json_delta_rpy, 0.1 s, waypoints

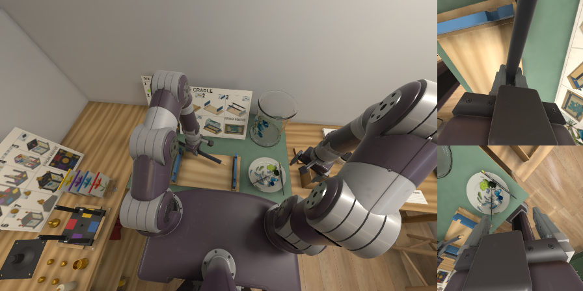R 290 -320 252, 0 0 -100, -64 -77 0, 94. L 415 169 91, -1 0 -100, 93 -37 -1, 21. Base. Head 6 60. Camera 9 6 894, 49 5 -87, 10 -100 0

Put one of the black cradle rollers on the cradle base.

{"right": {"position": {"x": -0.1, "y": 0.3, "z": 0.1}, "rotation": {"roll": -0.1, "pitch": 0.1, "yaw": 0.7}}, "left": {"position": {"x": -5.4, "y": -38.8, "z": -1.2}, "rotation": {"roll": 0.2, "pitch": -0.4, "yaw": 13.7}, "grip": 0.00}, "base": {"forward": 0.1, "left": 0.8, "turn_left": 0.0}, "head": {"pan": 0.0, "tilt": -0.1}}
